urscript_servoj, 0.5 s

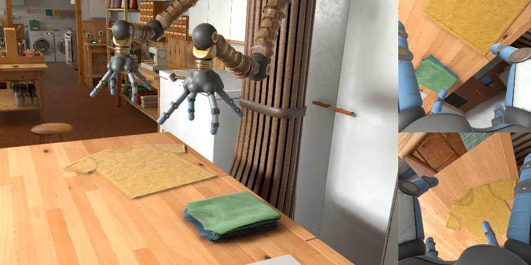R joints 39 47 -85 93 47 -96 -49, 658 -125 1085, 0 0 -100, -15 99 0, 158, tips 0 -91 179, 146 0 157, 0 86 179, -146 0 157. L joints 15 17 9 97 -3 -115 58, 609 448 1092, -1 0 -100, -14 -99 0, 157, tips 0 91 179, 146 0 157, 0 -86 179, -146 0 157. Torso joints 680. Base. Camera 1319 1535 1440, -52 -81 -28, -85 53 3
servoj([0.6884, 0.8173, -1.4764, 1.6255, 0.8170, -1.6791, -0.8605]) # right
rq_move(49) # right
set_thumb([0.000, -0.091, 0.179]) # right
set_index([0.146, 0.000, 0.157]) # right
set_middle([0.000, 0.086, 0.179]) # right
set_ring([-0.146, 0.000, 0.157]) # right
servoj([0.2553, 0.3036, 0.1491, 1.7003, -0.0493, -2.0015, 1.0135]) # left
rq_move(50) # left
set_thumb([0.000, 0.091, 0.179]) # left
set_index([0.146, 0.000, 0.157]) # left
set_middle([0.000, -0.086, 0.179]) # left
set_ring([-0.146, 0.000, 0.157]) # left
set_torso([0.680])
set_base([0.000, 0.000, 0.0000])

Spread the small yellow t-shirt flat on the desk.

servoj([0.6744, 0.8353, -1.5436, 1.6197, 0.8367, -1.6230, -1.0925]) # right
rq_move(93) # right
set_thumb([0.000, -0.076, 0.179]) # right
set_middle([0.000, 0.065, 0.179]) # right
servoj([0.2679, 0.2604, 0.1059, 1.7093, -0.0245, -1.9676, 0.7775]) # left
rq_move(96) # left
set_thumb([0.000, 0.076, 0.179]) # left
set_middle([0.000, -0.064, 0.179]) # left
